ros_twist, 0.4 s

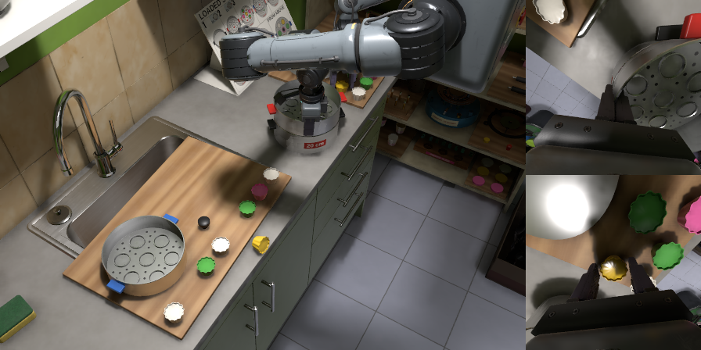R 367 -252 41, 0 0 -100, -77 -63 0, 53. L 327 59 100, 1 -1 -100, 53 -85 1, 6. Base. Camera -164 1062 1138, 36 -56 -74, -85 -53 -1

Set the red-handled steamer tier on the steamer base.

right_twist: {linear: {x: 0.001, y: 0.000, z: -0.007}, angular: {x: 0.00, y: 0.00, z: 0.00}}
right_gripper: {position: 0.053}
left_twist: {linear: {x: 0.000, y: 0.000, z: -0.008}, angular: {x: -0.01, y: -0.01, z: 0.00}}
left_gripper: {position: 0.000}
cmd_vel: {linear: {x: 0.000, y: 0.000}, angular: {z: 0.000}}
